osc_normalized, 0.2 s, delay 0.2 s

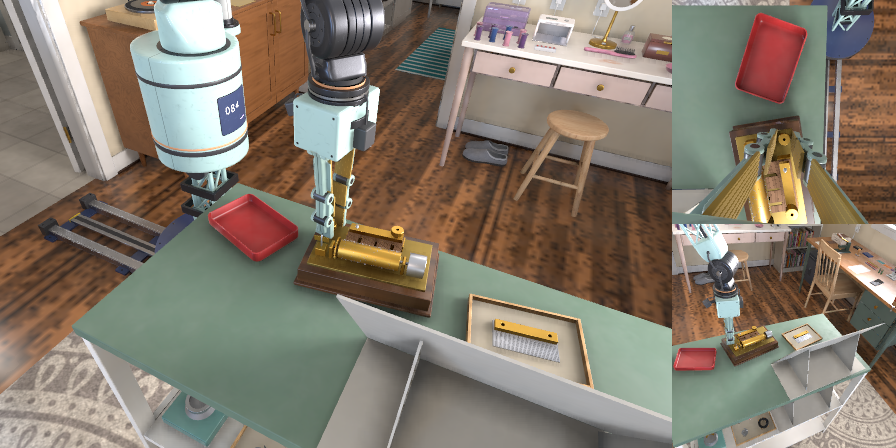R 638 -408 73, 0 -1 -100, 15 99 -1, 29. Base. Camera 872 -965 576, -29 71 -65, 91 41 4

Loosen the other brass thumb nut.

[0.001, 0.000, 0.073, 0.000, 0.000, -0.061, 0.64, 0.000, 0.000, 0.000]
